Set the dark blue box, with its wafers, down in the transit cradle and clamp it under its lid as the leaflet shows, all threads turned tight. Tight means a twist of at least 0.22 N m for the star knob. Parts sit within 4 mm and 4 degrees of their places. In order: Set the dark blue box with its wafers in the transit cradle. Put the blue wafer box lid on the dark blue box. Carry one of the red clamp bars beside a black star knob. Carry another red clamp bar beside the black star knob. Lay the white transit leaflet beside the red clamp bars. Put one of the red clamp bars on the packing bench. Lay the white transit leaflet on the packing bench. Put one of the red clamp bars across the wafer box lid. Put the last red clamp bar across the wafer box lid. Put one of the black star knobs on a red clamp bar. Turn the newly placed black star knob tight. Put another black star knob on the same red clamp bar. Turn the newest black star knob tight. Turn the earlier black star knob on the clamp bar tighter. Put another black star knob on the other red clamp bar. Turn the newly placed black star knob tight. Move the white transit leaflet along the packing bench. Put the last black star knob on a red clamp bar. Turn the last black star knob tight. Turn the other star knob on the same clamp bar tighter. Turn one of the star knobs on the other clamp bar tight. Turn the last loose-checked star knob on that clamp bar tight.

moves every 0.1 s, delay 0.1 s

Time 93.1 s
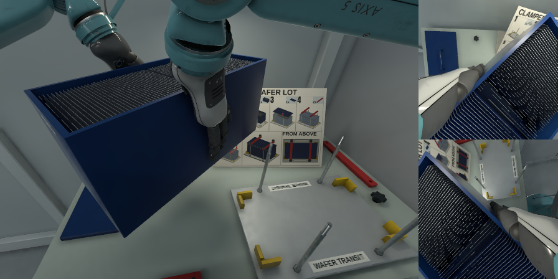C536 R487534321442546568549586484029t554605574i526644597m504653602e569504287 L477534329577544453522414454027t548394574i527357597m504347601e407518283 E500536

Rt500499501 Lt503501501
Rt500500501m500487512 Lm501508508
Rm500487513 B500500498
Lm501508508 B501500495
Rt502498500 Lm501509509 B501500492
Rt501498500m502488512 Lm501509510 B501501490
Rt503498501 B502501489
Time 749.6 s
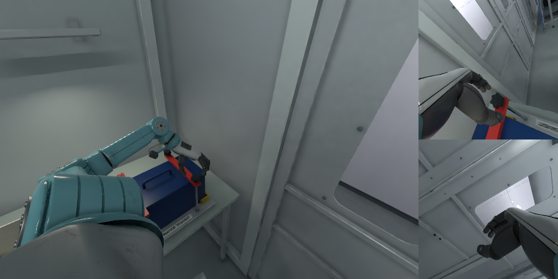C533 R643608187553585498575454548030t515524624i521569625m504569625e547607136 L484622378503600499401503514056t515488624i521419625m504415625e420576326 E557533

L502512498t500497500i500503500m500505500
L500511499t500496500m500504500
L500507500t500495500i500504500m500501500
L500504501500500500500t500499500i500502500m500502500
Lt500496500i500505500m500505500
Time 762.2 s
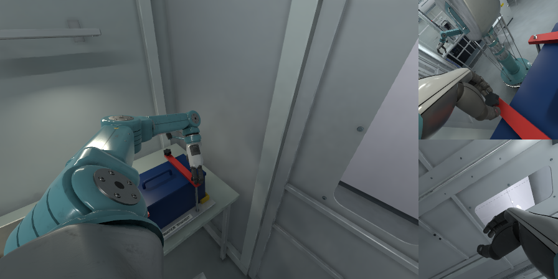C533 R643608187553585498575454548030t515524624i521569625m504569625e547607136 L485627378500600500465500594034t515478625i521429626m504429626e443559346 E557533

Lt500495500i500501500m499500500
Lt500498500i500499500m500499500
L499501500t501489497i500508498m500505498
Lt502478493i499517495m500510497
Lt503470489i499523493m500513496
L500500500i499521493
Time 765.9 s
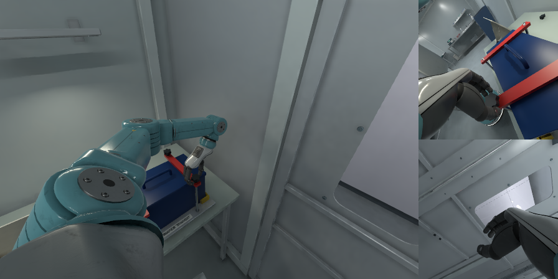C533 R643607187553585498575454548030t515524624i521569625m504569625e547607136 L484627377500600500563500577042t515482625i522426625m504425625e454562348 E557533

Li499498500m500498500
hold
Lt500499500
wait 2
L500500500500481500500
L500500500500461500500
L500500500500453500500
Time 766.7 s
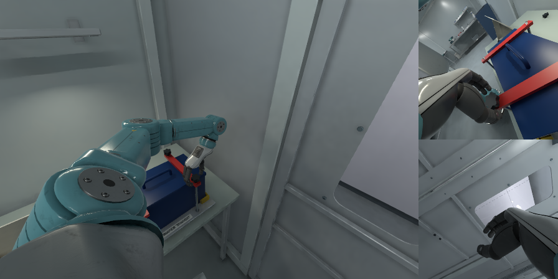C533 R643608187553585498575454548030t515524624i521569625m504569625e546607136 L484627377500600500556500583052t515487624i521420625m504420625e454563348 E557533

L500500500500453500500
L500500500500453500500
L499500500500456500500t500497500i500503500m500503500
L500499500500472500500t500495500i500505500m500505500
L500499500t500495500m500505500
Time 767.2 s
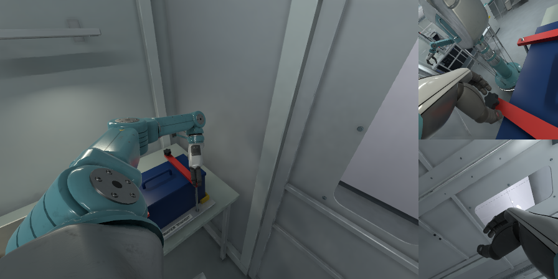C533 R643607187553585498575454548030t515524624i521569625m504569625e547607136 L484627377499600500469500595049t515485624i521421625m504421625e444560346 E557533

Lt500495500i500505500m500505500
L500500500500500499500t500496500i500505500m500505500
Lt500496500i500505500m500505500
Lt500496500i500505500m500505500
Lt500496500i500505500m500505500
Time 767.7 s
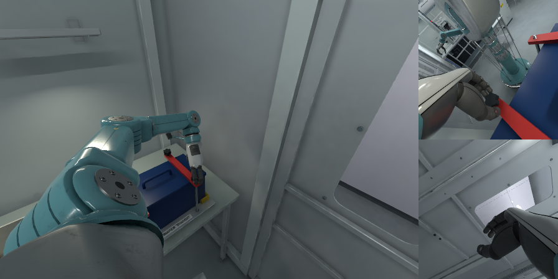C533 R643607187553585498575454548030t515524624i521569625m504569625e547607136 L484627377500600500465500594035t515479625i521429625m504429625e443560346 E557533

Lt500495500i500501500m500501500
Lt500498500
Lt501489497i500508498m500504498
Lt502478494i500516496m501509497
Lt503470489i499522493m501513496
hold
Lt503470489i499521493m500512496
hold
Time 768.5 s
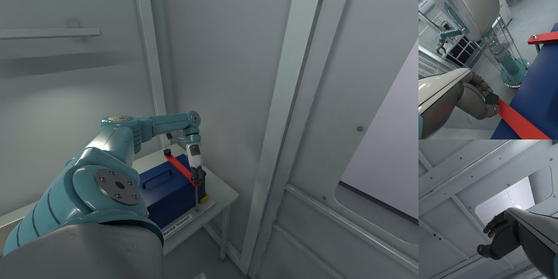C533 R643607187553585498575454548030t515524624i521569625m504569625e547607136 L484627377500600500465500594028t516474624i521432625m504432625e443560346 E557533

hold
L500500500500517500500
L500501500500535500500
L500501500500543500500
L500500500500540501500e520503504
L500500500500526501500
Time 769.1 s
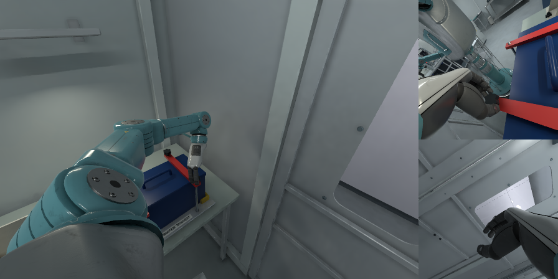C533 R643608187553585498575454548030t515524624i521569625m504569625e547607136 L484627377501600500518500598027t516474624i521432625m504432625e452563348 E557533

hold
L500500500500502500500
hold
hold
L500500500500511500500
L499500500500523500500
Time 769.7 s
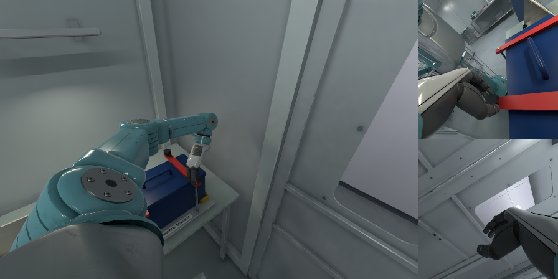C533 R643607187553585498575454548030t515524624i521569625m504569625e547607136 L484627378500600500529500596027t516474624i521432625m504432625e454563348 E557533

L500500500500529500500
L500500500500527500500t501470489
L500500500500517500500
hold
hold
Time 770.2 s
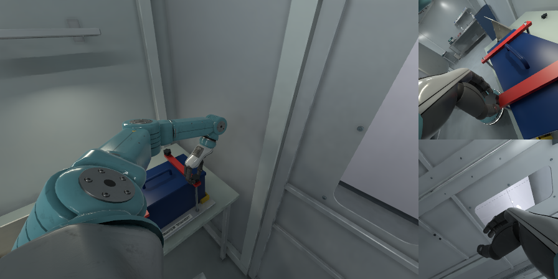C533 R643607187553585498575454548030t515524624i521569625m504569625e547607136 L484627378500600500564500577027t517474624i521432625m504432625e455563348 E557533

Lt500477493i499516495m501508497
Lt500492498i500505499m500503499
Lt500501500i500499500m500499500
Lt500501500i500499500m500499500
Lt500501500i500498500m500498500
Lt500502500i500498500m500498500
Lt500506500i500494500m500494500
Lt499511500i500490500m500490500
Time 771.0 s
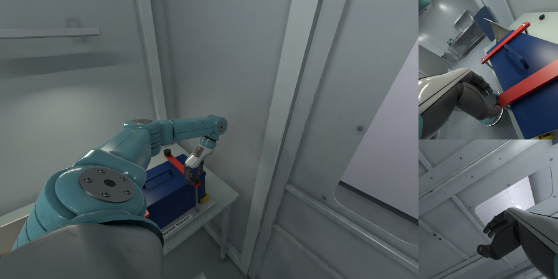C533 R643607187553585498575454548030t515524624i521569625m504569625e547607136 L484627378500600500564500577033t517478624i521429625m504430625e455563348 E557533

Lt499509500i500492500
Lt499505500
hold
hold
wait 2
L500500499500480500500
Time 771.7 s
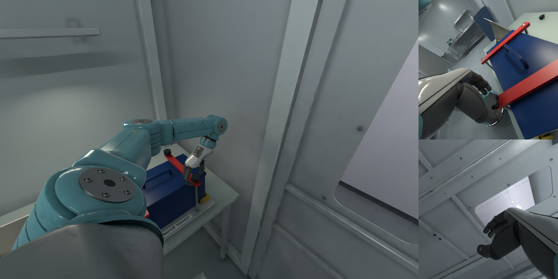C533 R643607187553585498575454548030t515524624i521569625m504569625e547607136 L484627378500600500564500577053t516487625i521420625m504420625e455563348 E557533

L500500499500460500500
L499501500500451500500
L499500501500450500500
L500500500500450500500
L500499500500454500500t500495500i500503500m500503500e471486495
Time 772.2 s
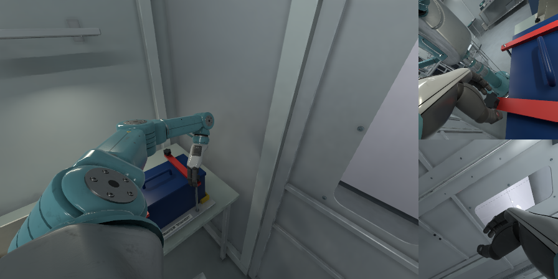C533 R643607187553585498575454548030t515524624i521569625m504569625e547607136 L484627377500600500505500600053t516487625i521420625m504420625e450563347 E557533

L500499500500471499500t500493500i500505500m500505500
L500499500500489499500i500505500m500505500
Lt499495500i500505500m500505500
Lt499496500i500505500m500505500
Lt500496500i500505500m500505500
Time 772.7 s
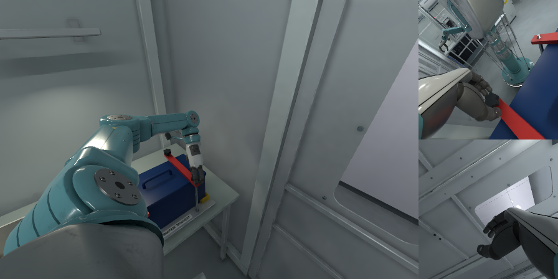C533 R643608187553585498575454548030t515524624i521569625m504569625e546607136 L484627377500600500461500592039t515480625i521426626m504426625e442559346 E557533

Lt500496500i500505500m500505500
Lt500495500i500506500m500505500
Lt500495500i500501500m500503500
Lt500494499i500504499m500502499
Lt501483495i499511496m500506497
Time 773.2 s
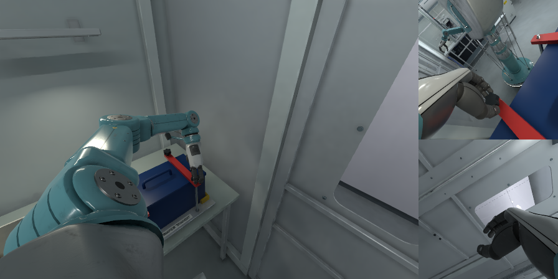C533 R643607187553585498575454548030t515524624i521569625m504569625e547607136 L484627377500600500461500592029t515475624i521431625m504431625e442559346 E557533

Lt503472490i499519494m501510496
Lt503470489i499521493m501511496
Lt503470489m501512496
Li499521493
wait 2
L500500500500517500500
L500500500500535500500
L500500500500543500500
L500500500500540500500
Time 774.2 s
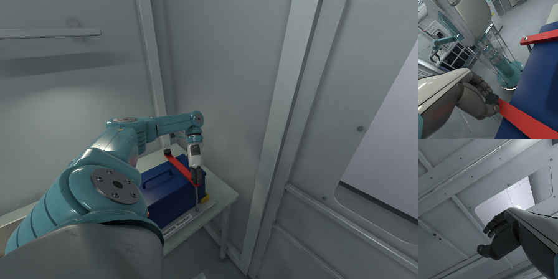C533 R643607187553585498575454548030t515524624i521569625m504569625e547607136 L484627377501600500492500600028t516474624i521432625m504432625e449562347 E557533

L500500500500526501500
hold
hold
L499500500500500500500
L499500500500502500500
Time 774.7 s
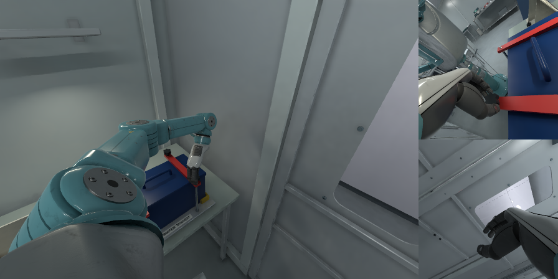C533 R643607187553585498575454548030t515524624i521569625m504569625e547607136 L484627377500600500523500597027t517474624i521432625m504432625e453563348 E557533

L499500500500512500500
L500500500500522500500
L500500500500528500500t500470489m500510497
L500500500500527500500
L500500499500517500500
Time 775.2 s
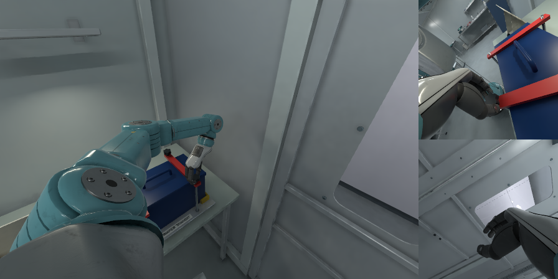C533 R643607187553585498575454548030t515524624i521569625m504569625e547607136 L484627378500600500552500585027t517474624i520432625m504432625e454564348 E557533

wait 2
Lt499477493i500516496m501507498
Lt499492498i500505499m500503499
Lt500501500i500499500m500499500
Lt500501500i500499500
L500500500t500501500i500498500m500498500
Lt500501500i500498500m500497500
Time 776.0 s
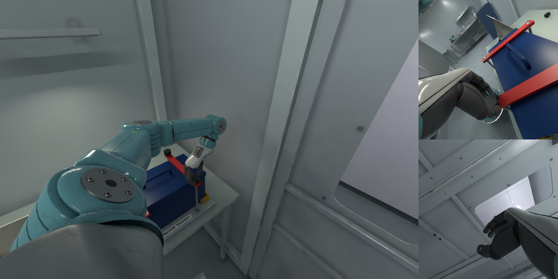C533 R643607187553585498575454548030t515524624i521569625m504569625e547607136 L484627377500600500560500580032t517477625i521430625m504431625e454564348 E557533

Lt499505500i500494500m500494500
Lt499511499i500489500m500490500
Li500491500m500491500
Lt499505500i500496500
Li500499500
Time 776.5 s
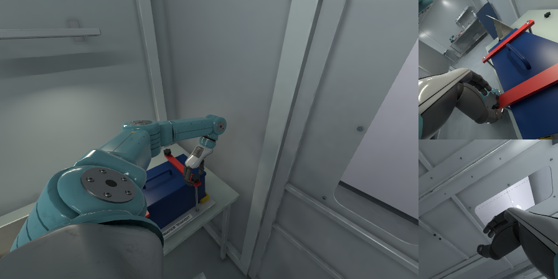C533 R643607187553585498575454548030t515524624i521569625m504569625e547607136 L484627377500600500560500580053t516488624i521420625m504420625e454564348 E557533

hold
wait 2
L500500500500485500500
L500500500500469500500e497497500
L499500500500462500500
L499500501500461500500
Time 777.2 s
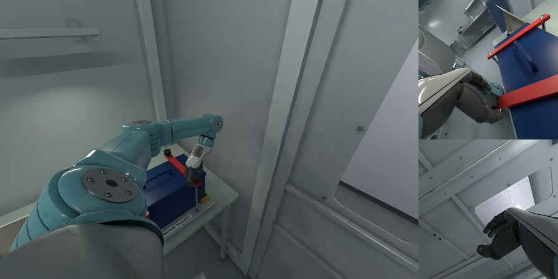C533 R643608187553584498575454548030t515524624i521569625m504569625e547607136 L485627377500600500535500594053t516487625i521420625m504420625e453563348 E557533

L499500500500461500500
L500500500500462500500
L500500500500462500500
L500500500500464499500t500497500i500503500m501503500
L500499500500477499500t500494500i500505500m501505500
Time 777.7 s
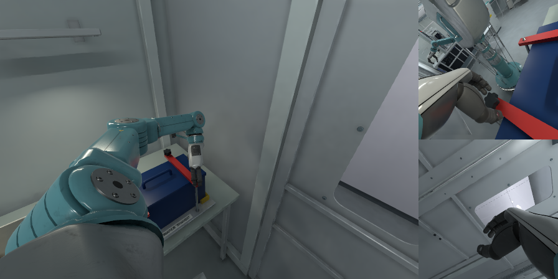C533 R643608187553585498575454548030t515524624i521569625m504569625e547607136 L484627377499600500473500596053t516487625i521420625m504420625e445561346 E557533

Lm500505500
Lt499495500i500505500m500505500
L500501500500500500500t499496500i500505500m500505500
Lt500496500i500505500m500505500
Lt500496500i500505500m500505500
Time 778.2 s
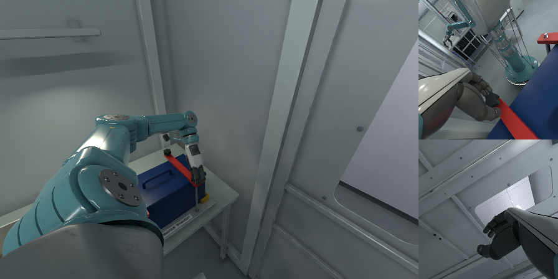C533 R643608187553585498575454548030t515524624i521569625m504569625e547607136 L484627377500600500453500588038t515480625i521427625m504428625e440559345 E557533

Lt500495500i500505500m500505500
Lt500495500i500501500m500503500
Lt500498500m500500499
Lt501489497i500508498m500504498
Lt502478493i500516495m500509497
Lt503470489i500522493m500512496
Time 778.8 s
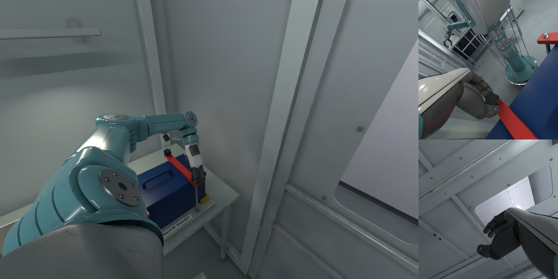C533 R643608187553585498575454548030t515524624i521569625m504569625e547607136 L484627377500600500453500589029t515475624i521431625m504431625e440559345 E557533

hold
Lm501512496
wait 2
L499499500500518500500
L499500500500535500500
L500500500500543500500
L499499500500540501500e524505505
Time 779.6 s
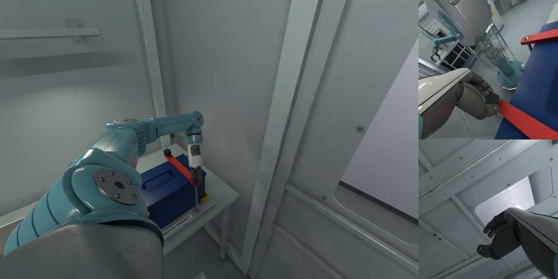C533 R643608187553585498575454548030t515524624i521569625m504569625e546607136 L484627377501600500484500599027t517474624i522432625m505432625e445562346 E557533

L499499500500526501500
hold
hold
hold
L499500500500512500500
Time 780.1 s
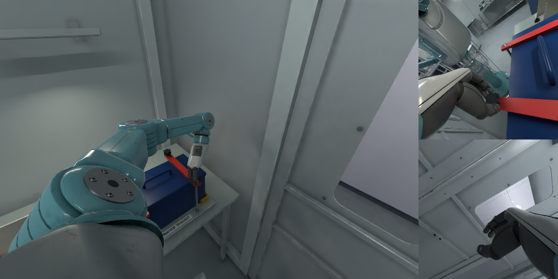C533 R643608187553585498575454548030t515524624i521569625m504569625e546607136 L485627377500600500514500599027t518474624i522431625m505433625e452563348 E557533

L498500500500523500500t499471489i498521493m500510496
L499499500500528500500
L499499500500527500500
L499499500500518500500
Lt497471489m501509497
